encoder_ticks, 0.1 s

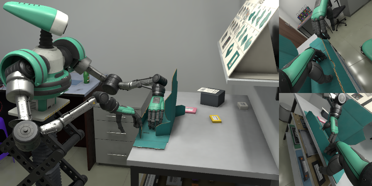R joints 35 43 -41 123 43 -62 11, 461 -59 44, 16 10 -98, 70 69 19, 52, tips 15 13 124, 21 80 126, 4 81 125, -9 81 121, -33 87 108. L joints 52 17 -31 73 68 -89 -57, 545 69 18, -3 -1 -100, -6 100 -1, 63, tips 15 -8 124, 21 -85 125, 4 -88 125, -12 -86 121, -28 -88 109. Torso joints 258. Base. Camera 849 -1335 636, -24 92 -30, 97 25 -1
2443,2536,1578,3446,2538,1342,2170,52,15,13,124,21,80,126,4,81,125,-9,81,121,-33,87,108,2640,2243,1692,2882,2825,1035,1400,63,15,-8,124,21,-85,125,4,-88,125,-12,-86,121,-28,-88,109,258,0,0,2048

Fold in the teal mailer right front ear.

2458,2522,1563,3417,2572,1328,2147,52,15,13,124,21,80,126,4,80,125,-13,92,122,-14,78,107,2646,2235,1682,2859,2819,1033,1395,70,15,-7,124,21,-85,125,5,-102,127,-13,-86,121,-28,-88,109,257,0,0,2048
